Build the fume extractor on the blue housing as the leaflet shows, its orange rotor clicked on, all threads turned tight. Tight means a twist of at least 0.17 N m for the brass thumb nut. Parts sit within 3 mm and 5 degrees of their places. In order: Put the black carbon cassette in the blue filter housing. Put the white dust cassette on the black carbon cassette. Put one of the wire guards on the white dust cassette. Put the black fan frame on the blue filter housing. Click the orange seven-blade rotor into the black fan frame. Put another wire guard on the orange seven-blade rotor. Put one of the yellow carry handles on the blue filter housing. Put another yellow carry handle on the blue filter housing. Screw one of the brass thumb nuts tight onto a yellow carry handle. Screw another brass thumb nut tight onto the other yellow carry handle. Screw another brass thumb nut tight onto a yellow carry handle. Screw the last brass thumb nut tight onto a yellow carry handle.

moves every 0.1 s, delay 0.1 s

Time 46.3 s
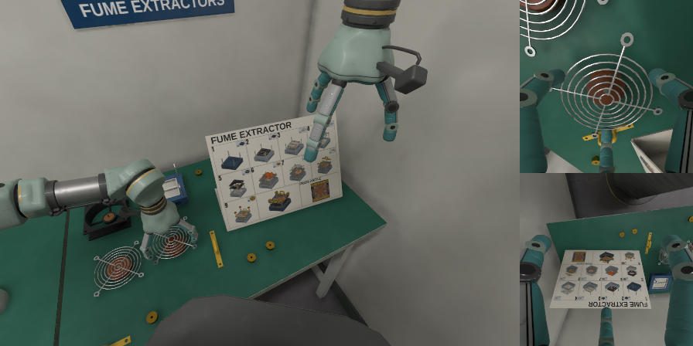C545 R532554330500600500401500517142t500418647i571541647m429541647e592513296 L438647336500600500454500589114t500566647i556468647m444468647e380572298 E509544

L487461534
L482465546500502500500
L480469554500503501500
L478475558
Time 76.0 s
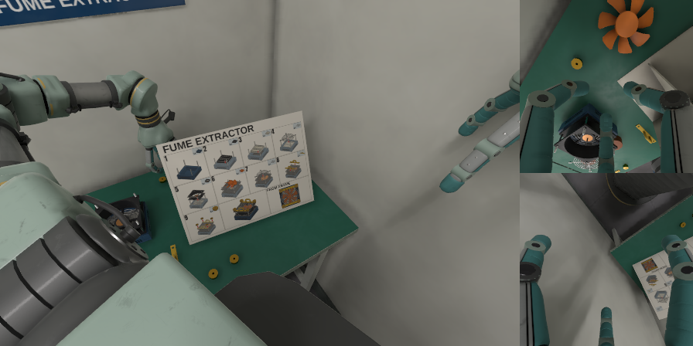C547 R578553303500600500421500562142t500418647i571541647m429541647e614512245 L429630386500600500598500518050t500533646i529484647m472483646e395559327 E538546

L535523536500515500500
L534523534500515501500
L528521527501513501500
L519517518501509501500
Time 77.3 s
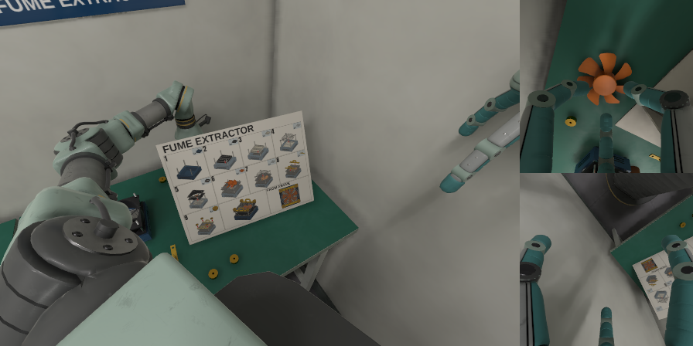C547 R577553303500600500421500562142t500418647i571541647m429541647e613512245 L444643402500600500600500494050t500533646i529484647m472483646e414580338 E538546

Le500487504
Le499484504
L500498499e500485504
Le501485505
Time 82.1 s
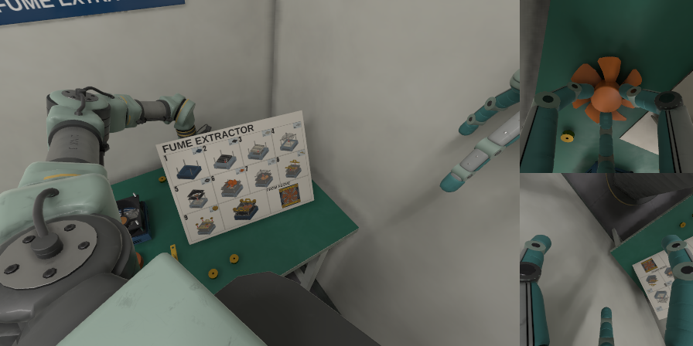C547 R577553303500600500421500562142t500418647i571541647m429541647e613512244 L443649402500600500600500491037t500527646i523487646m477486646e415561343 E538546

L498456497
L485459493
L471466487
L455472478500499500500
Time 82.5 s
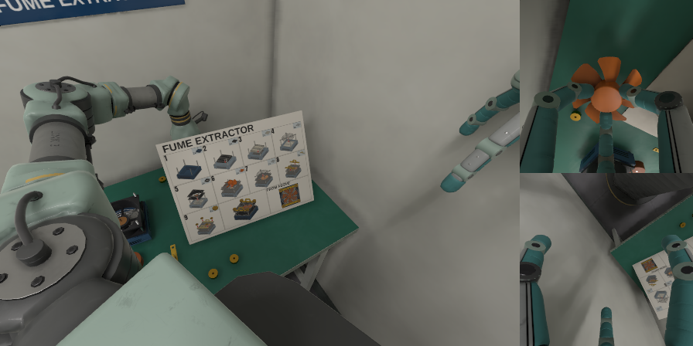C547 R577553303500600500421500562142t500418647i571541647m429541647e613512245 L438637400500600500600500491037t500527646i523487646m477486646e408556339 E538546

L447475471i494503498m505505498
L444477462500498500500
L446478457
L450481450500498500500
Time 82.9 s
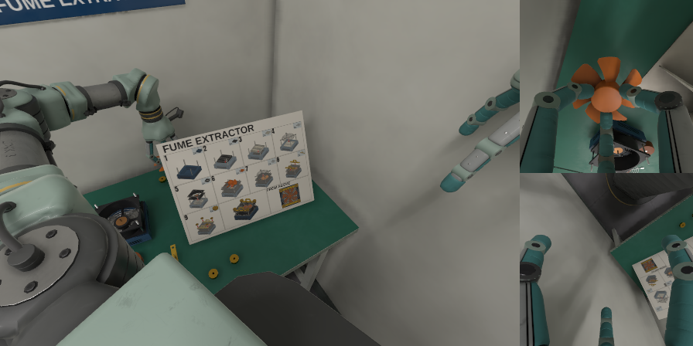C547 R577553303500600500421500562142t500418647i571541647m429541647e614512245 L421629389501600501600500493037t500527646i523487646m477487646e393554325 E538546

L455483446
L460485441499498500500e464500443
L466487438e468502441
L472491434499498500500e471502438
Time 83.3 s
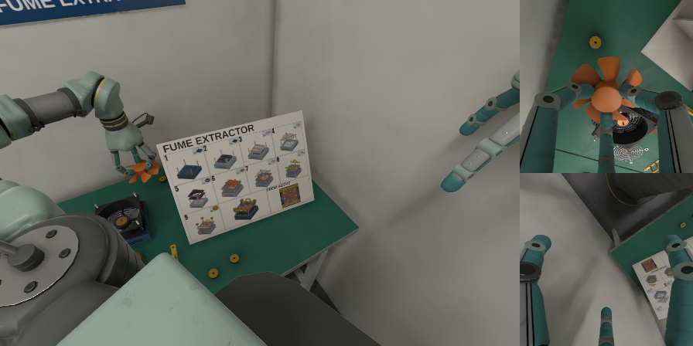C547 R578553303500600500421500562142t500418647i571541647m429541647e614512245 L408625373501600500600499495037t500527646i523487646m477487646e382554311 E538546

L478496432e476500439
L485502435500498500500e481500442
L491507443e487502451
L497512458e492504465
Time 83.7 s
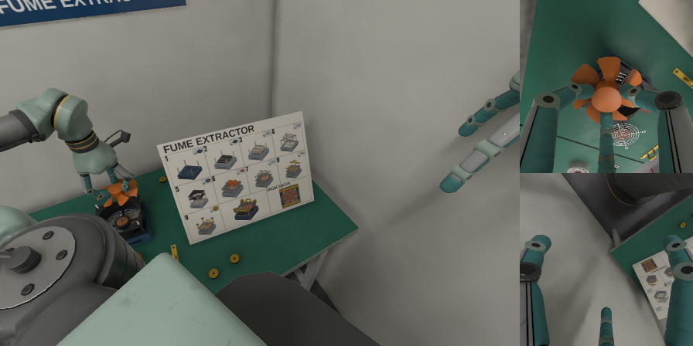C547 R578553303500600500421500562142t500418647i571541647m429541647e614512245 L400625350500600501600500497037t500527646i522487646m477487646e372555285 E538546

L500514474e496506480
L501511487
hold
L500500497
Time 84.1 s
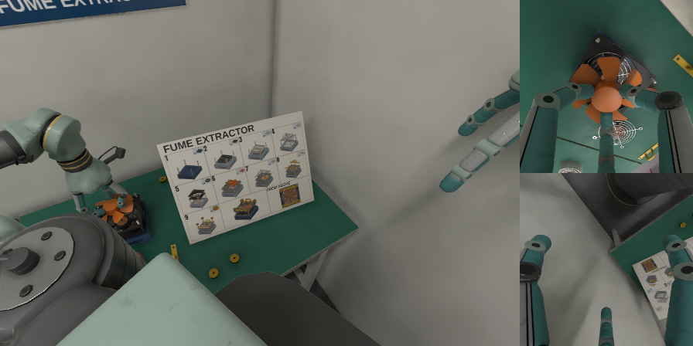C547 R578553304500600500421500562142t500418647i571541647m429541647e614512245 L400629343501600500600499497037t500527646i522487646m477487646e371556280 E538546

hold
hold
hold
L500502497502500501500t500492497i492506497m509507496
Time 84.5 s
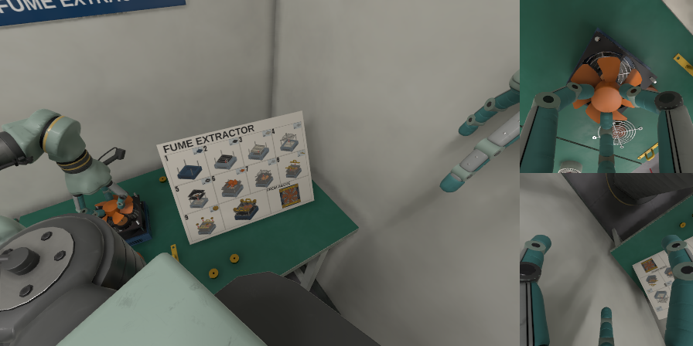C547 R578553303500600500421500562142t500418647i571541647m429541647e614512245 L400629343501600500600499497037t500527646i522487646m477487646e371556280 E538546

L501506495504500502500t500491497m510507496
L501511495504500501500t500491496i491506496
L501515496
L501517498502500500500
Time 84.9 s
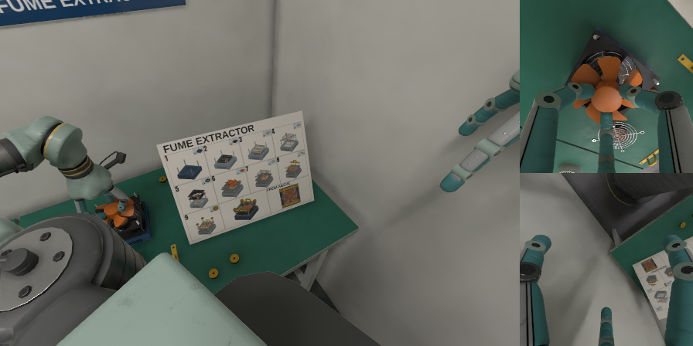C547 R578553303500600500421500562142t500418647i571541647m429541647e614512245 L400633342499600504600501497037t500527646i522487646m477487646e371558278 E538546

L500518499
L500516499e501510502
L500514499
L500510499
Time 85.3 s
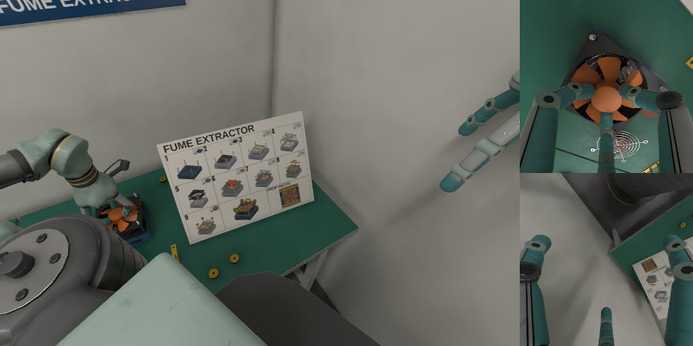C547 R578553303500600500421500562142t500418647i571541647m429541647e614512245 L400639342499600505600501497037t500527646i522487646m477487646e371561278 E538546

L500508499
L501507499
L501508498
L500509498
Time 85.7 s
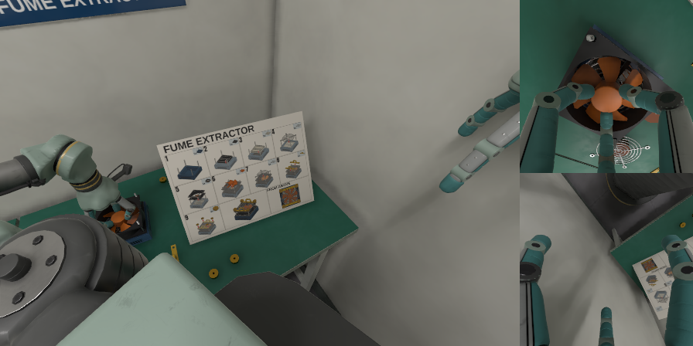C547 R578553303500600500421500562142t500418647i571541647m429541647e614512245 L400642342499600505600501497037t500526645i522487645m477487646e371562279 E538546

L500510498
L499513498
L499515498
L498515498
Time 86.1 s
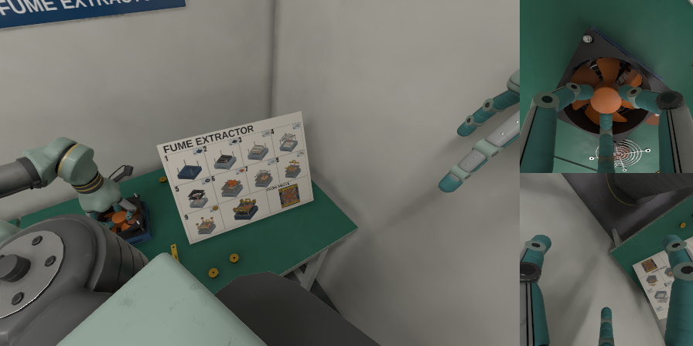C547 R577553304500600500421500562142t500418647i571541647m429541647e613512247 L400643343499600506600501497037t500525644i522486645m477486645e370563280 E538546

hold
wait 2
L498511499t500496500i493506498m508506497
L498507499t500497500i494505499m506505498
L498503499t500498501i495505500m505504499
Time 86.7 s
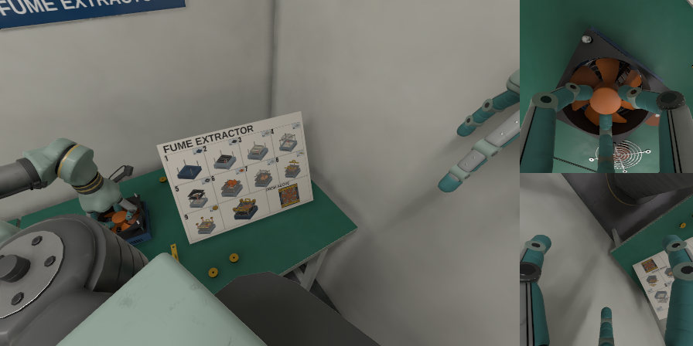C547 R578554304500600500421500562142t500418647i571541647m429541647e613512247 L400643343500600506600501497037t500525644i522485644m477486645e370563280 E538546

L498500499i496504500m504504499e500501501
L499497498t500499501i497503500m504503500
L499496498m503502499
L499495498i497502500
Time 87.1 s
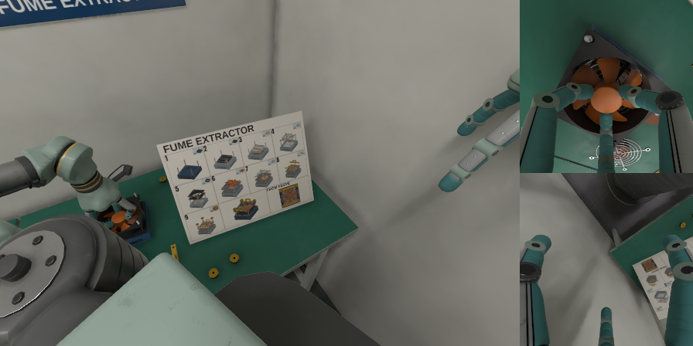C547 R578553304500600500421500562142t500418647i571541647m429541647e613512246 L400642342500600505600501497038t500527646i523486646m477486646e371562279 E538546

L500495498i498502499m503502499
hold
Li498501499m502501499
hold
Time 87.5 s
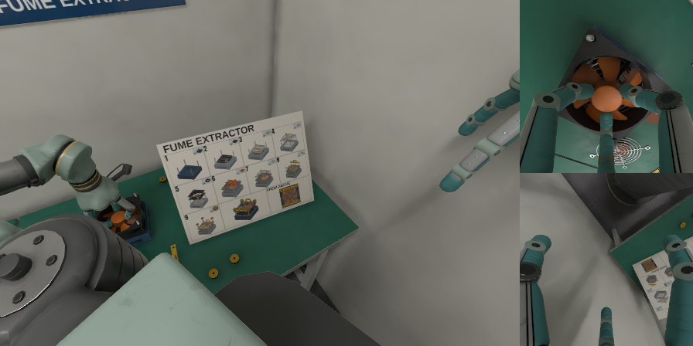C547 R578553303500600500421500562142t500418647i571541647m429541647e614512245 L400641342499600505600501497038t500528646i523487646m477486646e371562278 E538546

L500497499t500497499m503502500
Lt500497499
L500498499i498501500
Lt500499500i499500500m501501500
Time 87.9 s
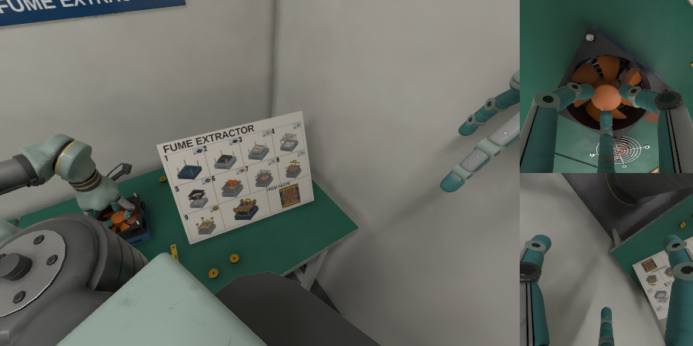C547 R578553303500600500421500562142t500418647i571541647m429541647e614512245 L400641342499600505600501497036t500527646i522487645m477487646e371561278 E538546

L500497499t500501500i501500500m500500499
L500494499t500502500i502499500m498499499
L500490499t500503500i503498500m497498499
L501484498t500504500i504497500m496498500
L501477498t500504501i504498501m496498501
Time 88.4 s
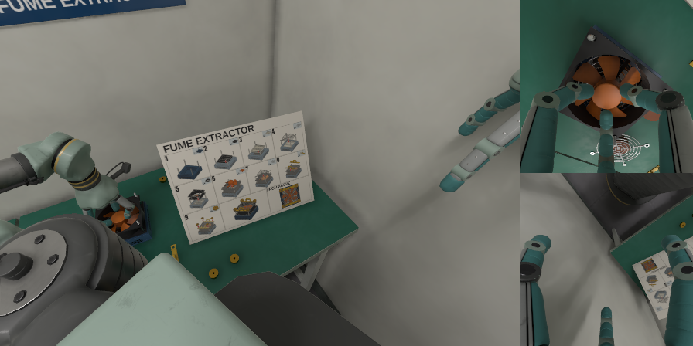C547 R578553303500600500421500562142t500418647i571541647m429541647e614512245 L400639342499600505600501497041t500529646i524486646m476486645e371560278 E538546

L504469499t500503500i504498501e499490499
L511461499m498499501e500489503
L522457499499501500500t500501500e500488508
L535456499499502500500e502486518
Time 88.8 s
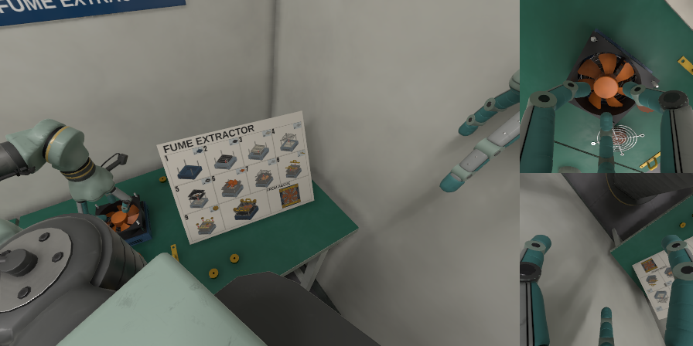C547 R578553303500600500421500562142t500418647i571541647m429541647e614512245 L402629342499600505600501497048t500532646i528484646m473484647e371556278 E538546

L547459499499503500500e505489529
L556463499499504500500e508493538
L561468499499504500500e512496547
L564472499499504500500e516498553
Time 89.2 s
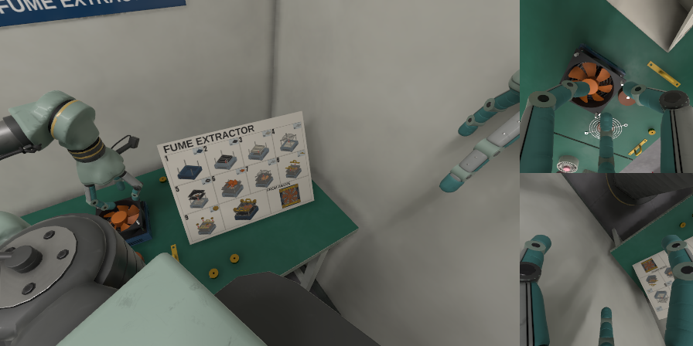C547 R578553304500600500421500562142t500418647i571541647m429541647e614512245 L418616342499600504600501493049t500533647i528484646m472484647e373553289 E538546

L565477499499504500500e521499559
L566480499499504499500
L567483499499504499500
L568486499499504499500
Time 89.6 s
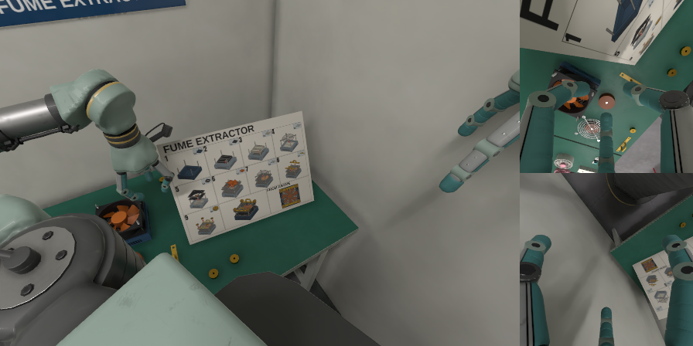C547 R578553303500600500421500562142t500418647i571541647m429541647e614512245 L440608342499600503599501489049t500533647i528484646m472484647e381553309 E538546

L569489499499504499500
L569491499498504500500
L566494499499504500500
L559498498499504500500
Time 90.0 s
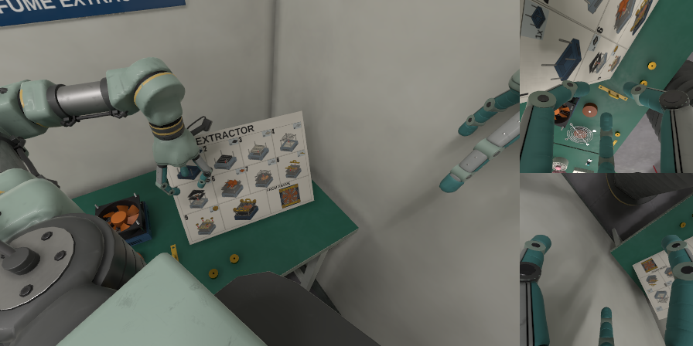C547 R578553303500600500421500562142t500418647i571541647m429541647e614512245 L463605343500600501599501484049t500533647i528484646m472484647e397552330 E538546

L547502498499503499500
L533504498
L520504498500501499500
L510503498
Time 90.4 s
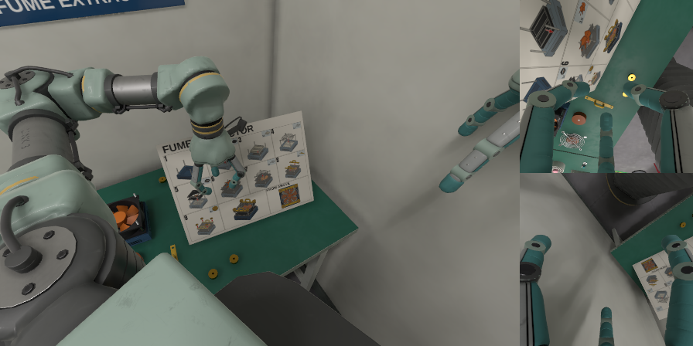C547 R577553303500600500421500562142t500418647i571541647m429541647e613512245 L478606342500600500598500481049t500533647i528484646m472484647e408552340 E538546

hold
hold
hold
hold
hold
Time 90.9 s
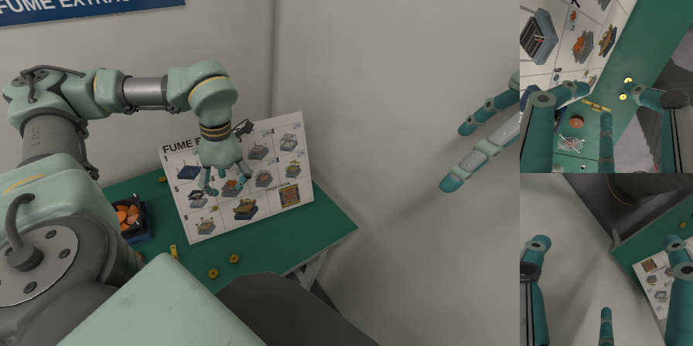C547 R577553303500600500421500562142t500418647i571541647m429541647e613512245 L480607342500600500598500480049t500533647i528484646m472484647e410552341 E538546

L500498499
L500498500
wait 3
B500500501
L500499498 B496499511
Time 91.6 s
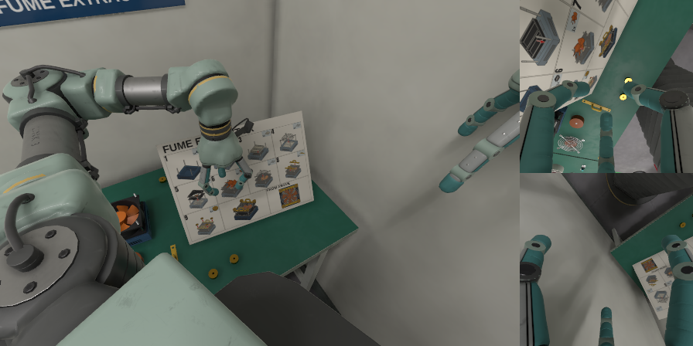C547 R577553303500600500421500562142t500418647i571541647m429541647e613512245 L480607343500600500598500480049t500533647i528484646m472484647e410552340 E538546

B490498528
B484497544
B482496551
B482496548
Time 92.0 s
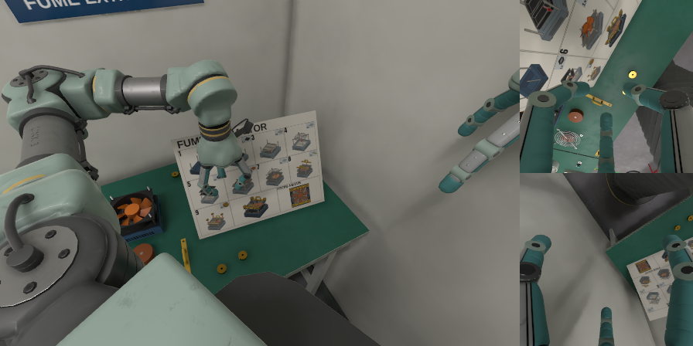C547 R577553303499600500421500562142t500418647i571541647m429541647e612512244 L479607342500600500598500480049t500533647i528484646m472484647e408552339 E538546

B487497536
B494499518
B498500510
B496501517
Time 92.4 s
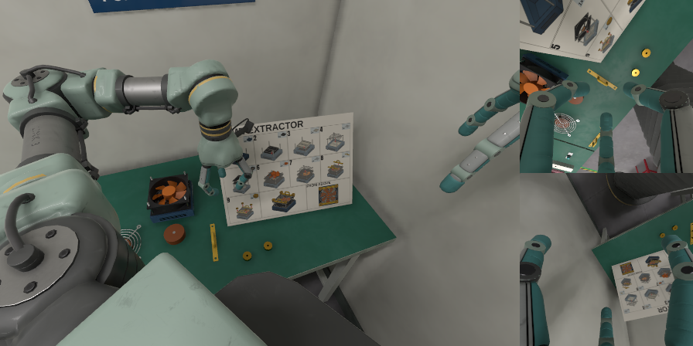C547 R578553304500600500421500562142t500418647i571541647m429541647e615512247 L481606343501600501598500480049t500533647i528484646m472484647e411552342 E538546

B491502532
B487504546
B484505557
B481505566
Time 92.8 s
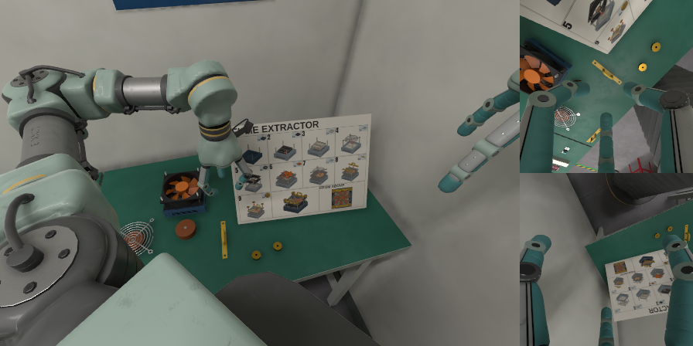C547 R576553303499600500421500562142t500418647i571541647m429541647e610512246 L479607342500600500598500480049t500533647i528484646m472484647e404552337 E538546

B479505571
B479505573
B480505573
B481504570
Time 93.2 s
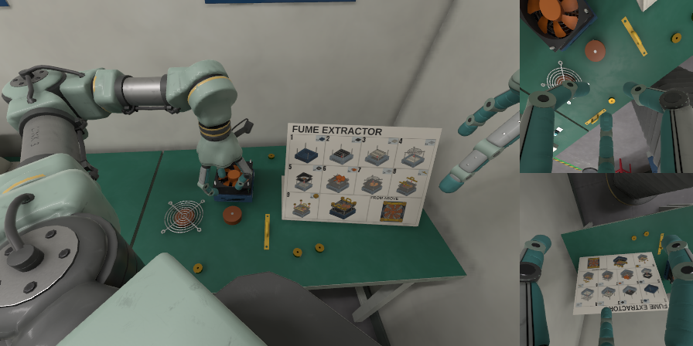C547 R577553303500600500421500562142t500418647i571541647m429541647e612512247 L480607342500600500598500480049t500533647i528484646m472484647e406552337 E538546

B483504563
B485504553
B489503541
B492502528
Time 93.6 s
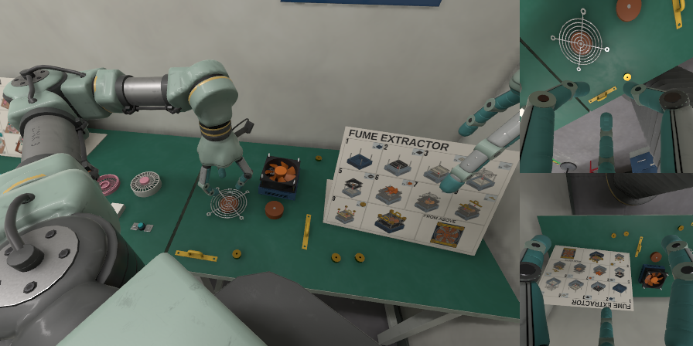C547 R578553303500600500421500562142t500418647i571541647m429541647e613512246 L480607343500600500598500480049t500533647i528484646m472484647e409552339 E538546

B496501514
hold
hold
hold
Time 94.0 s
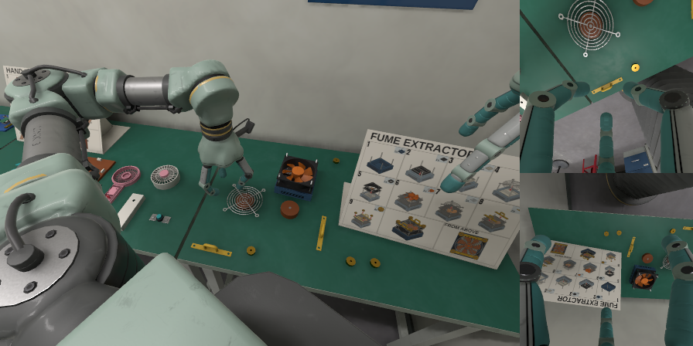C547 R578553303500600500421500562142t500418647i571541647m429541647e614512245 L480607343500600500598500480049t500533647i528484646m472484647e410552341 E538546

hold
hold
hold
hold
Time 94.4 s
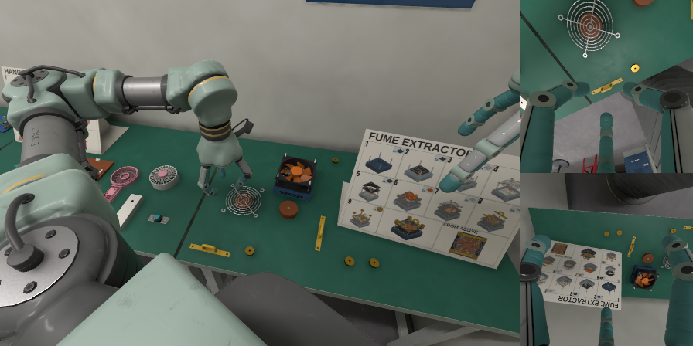C547 R577553303500600500421500562142t500418647i571541647m429541647e613512245 L480607343500600500598500480049t500533647i528484646m472484647e410552340 E538546

hold
L502503502t500502500i502499500m498499500
R500499498 L502508506t500510500i509495500m491495500
L504517513t500518500i516491500m484491500
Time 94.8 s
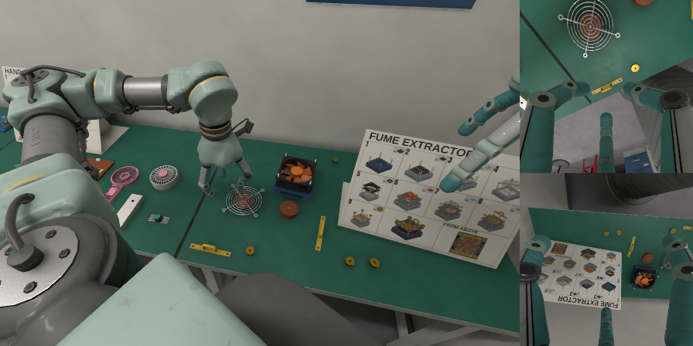C547 R577553303500600500421500562142t500418647i571541647m429541647e613512245 L480607343500600500598500480051t500534647i529483647m471483647e410553341 E538546

L506526520t500524500i522488500m478487500
L509536528t500527500i524486500m476486500
L511543534t500523500i522487500m478487500
L512548537500501500500t500516499
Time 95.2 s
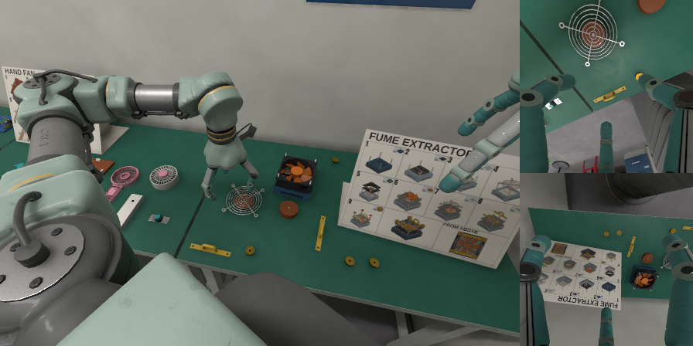C547 R577553303500600500421500562142t500418647i571541647m429541647e613512245 L482615349500600500598500480097t500557647i549472647m451472647e412555342 E538546

L512550536
L510548532t500503500
L508542526
L506533517
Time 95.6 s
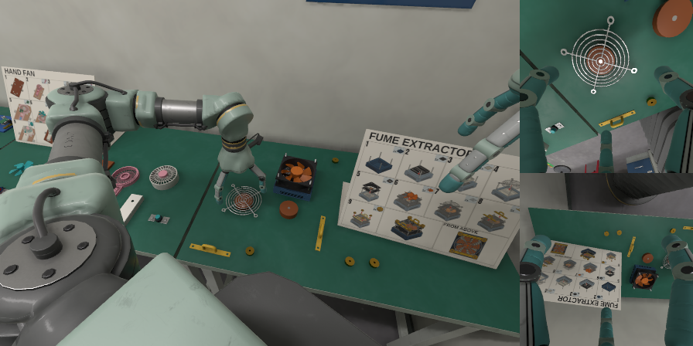C547 R577553303500600500421500562142t500418647i571541647m429541647e613512245 L486634363500600499598500479130t500573646i563463647m437464647e420563346 E538546

L504523510
L502513504
hold
hold
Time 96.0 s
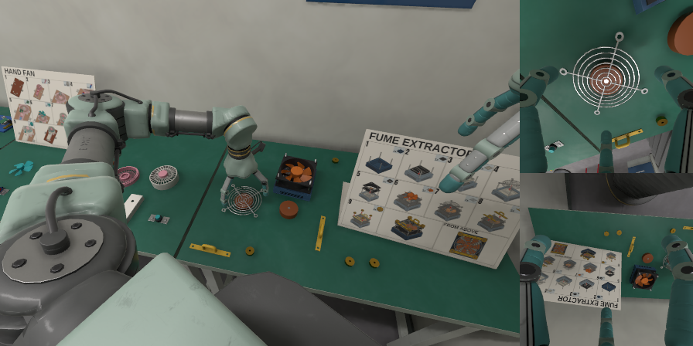C547 R577553303500600500421500562142t500418647i571541647m429541647e613512245 L487642367500600499598500479130t500573647i563463647m437464647e422566346 E538546

hold
hold
L500508498
L501518498
L501526498
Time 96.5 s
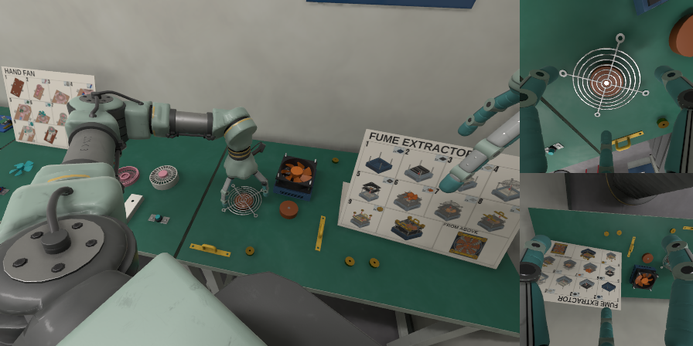C547 R577553303500600500421500562142t500418647i571541647m429541647e613512245 L487644367500600500598500479130t500573647i563463647m437464647e422567346 E538546

L501526498
L500522498
L500515498
L500508499
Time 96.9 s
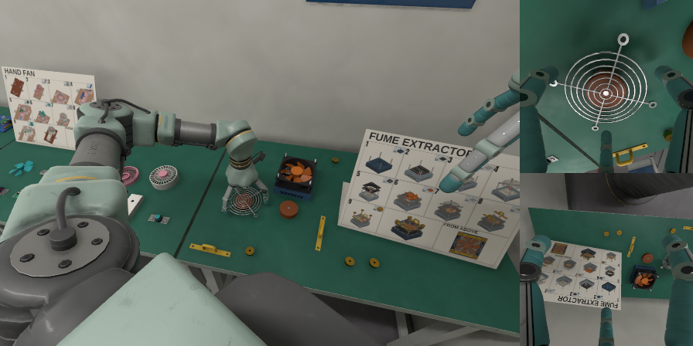C547 R577553303500600500421500562142t500418647i571541647m429541647e613512245 L487653367500600500598500479130t500573647i563463647m437464647e424571346 E538546

hold
hold
hold
L500499499t500495500i498502500m502501500
L500500499t500494500i492505500m507504500
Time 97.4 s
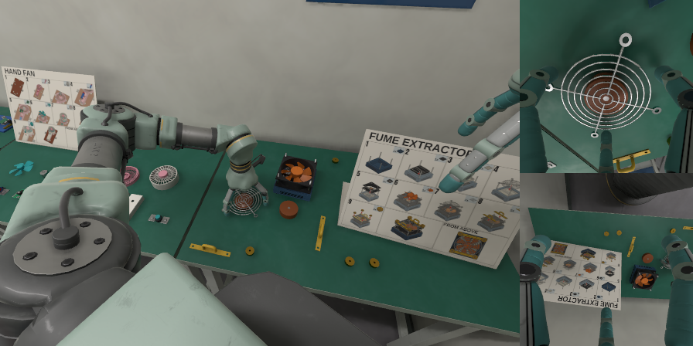C547 R577553303500600500421500562142t500418647i571541647m429541647e613512245 L487654367500600500598500479130t500573647i563463647m437464647e424571346 E538546

Li497502500m503502500
Li497502500m503502500
L500499498t500499500i498501500m503502500
Lt500499500
Lt500497500
Lt500499500m501500500
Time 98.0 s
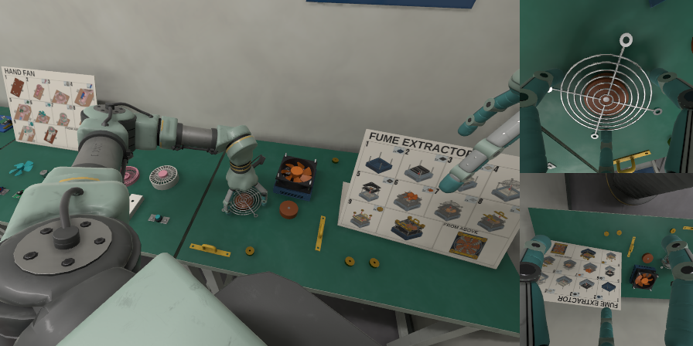C547 R577553303500600500421500562142t500418647i571541647m429541647e613512245 L487655367500600500598500479115t500566647i557467647m444468647e424571346 E538546

Lt500498500i496502500m503502500
L500498499
L500494499t500497500i495503500m505503500
L500489499
L501481499
L501474499
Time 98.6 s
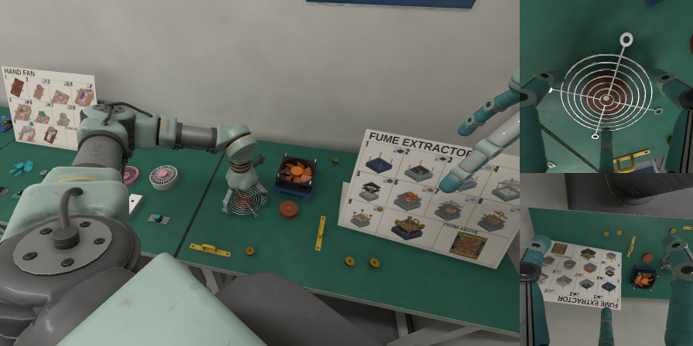C547 R577553303500600500421500562142t500418647i571541647m429541647e613512245 L487653367500600500598500479114t500566647i556468647m444468647e424570346 E538546

L502466499
L504460500
L513455505500501500500
L523454510
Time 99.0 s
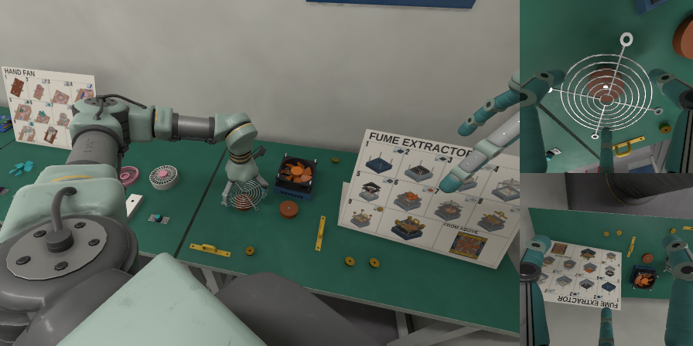C547 R577553303500600500421500562142t500418647i571541647m429541647e613512245 L488642367500600500598500479114t500566647i556468646m444468647e423565347 E538546

L538459516500503501500
L548467521500503501500
L556478524500504501500
L559487526501504500500
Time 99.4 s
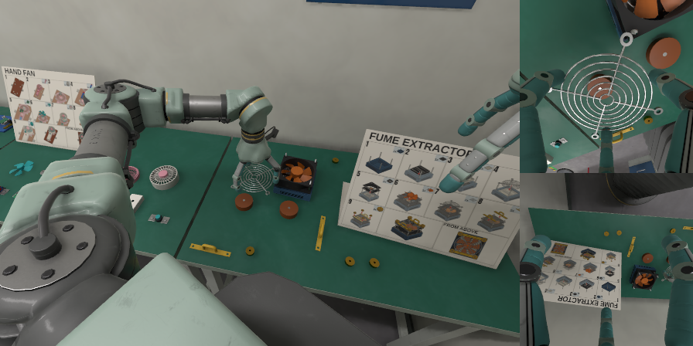C547 R577553303500600500421500562142t500418647i571541647m429541647e613512245 L501629373500600500597500477114t500566647i556468646m444468647e437561353 E538546

L560496526501504500500
L559502526501504500500
L553507523501504500500
L545511520
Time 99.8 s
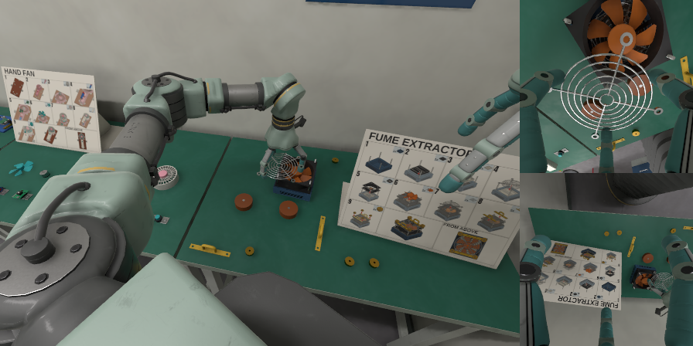C547 R577553303500600500421500562142t500418647i571541647m429541647e613512245 L521629383499600500596501472114t500566647i556468646m444468647e459562355 E538546

L532513514501502499500
L520512508
L510508503
L504503500
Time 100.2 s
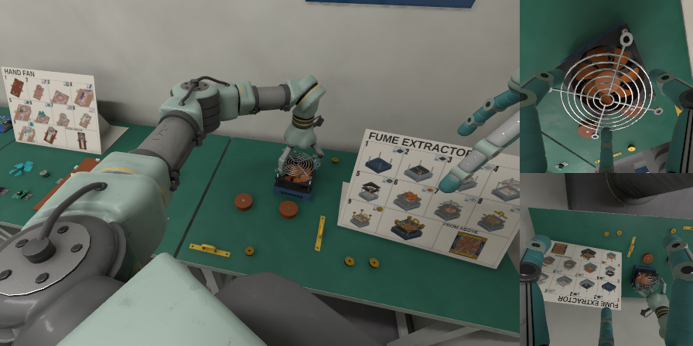C547 R577553303500600500421500562142t500418647i571541647m429541647e613512245 L531633388500600500595500470114t500566647i556468646m444468647e469564355 E538546

hold
hold
hold
L500500499500501500500
L499502499500502500500
